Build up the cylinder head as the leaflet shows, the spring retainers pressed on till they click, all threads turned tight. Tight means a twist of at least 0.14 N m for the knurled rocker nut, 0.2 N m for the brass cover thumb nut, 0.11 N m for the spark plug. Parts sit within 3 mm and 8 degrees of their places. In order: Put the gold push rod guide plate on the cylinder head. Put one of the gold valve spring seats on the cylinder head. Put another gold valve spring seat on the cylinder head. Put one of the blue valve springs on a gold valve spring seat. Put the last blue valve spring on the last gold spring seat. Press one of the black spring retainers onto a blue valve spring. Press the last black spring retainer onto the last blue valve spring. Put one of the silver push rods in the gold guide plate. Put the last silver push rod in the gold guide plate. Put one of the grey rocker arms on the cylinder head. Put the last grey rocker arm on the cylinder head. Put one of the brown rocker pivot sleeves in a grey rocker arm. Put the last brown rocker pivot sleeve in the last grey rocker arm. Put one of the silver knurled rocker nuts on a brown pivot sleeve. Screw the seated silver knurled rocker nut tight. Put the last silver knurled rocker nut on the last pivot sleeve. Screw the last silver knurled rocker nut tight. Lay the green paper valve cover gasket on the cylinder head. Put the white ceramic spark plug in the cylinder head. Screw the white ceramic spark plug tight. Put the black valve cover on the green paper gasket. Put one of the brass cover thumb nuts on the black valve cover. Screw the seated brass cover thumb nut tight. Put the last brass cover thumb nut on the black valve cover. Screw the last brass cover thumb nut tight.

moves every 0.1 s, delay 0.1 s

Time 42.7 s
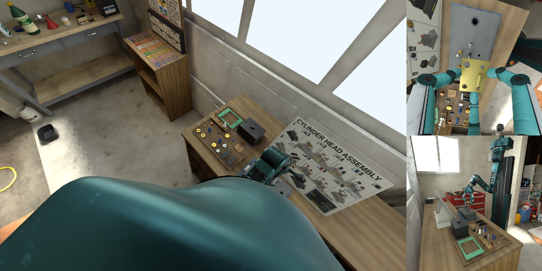C560 R575676303500600500407500462054t500464652i531518652m471517652e519649254 E530559

R500514501500502500500i494492498m504497499
R501514500i494492498m503497499
R500514500i494492498m503497499
R499514500i494492498m503497499
R499511500i494492498m503497499
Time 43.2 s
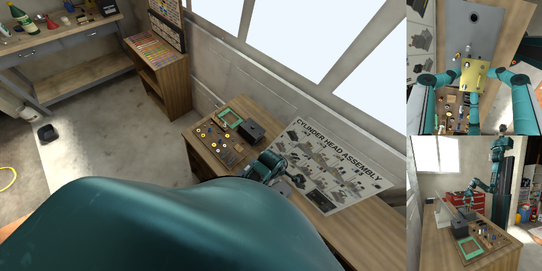C560 R575683303500600499406499465054t500464652i531518652m471517652e517649252 E530559

R500505500i494492498m503497499
Ri494492498m503497499
Ri493492498m503497499
Ri493492498m503497499
Ri493492498m503497499
Ri493492497m503497499
Ri493492497m503497499
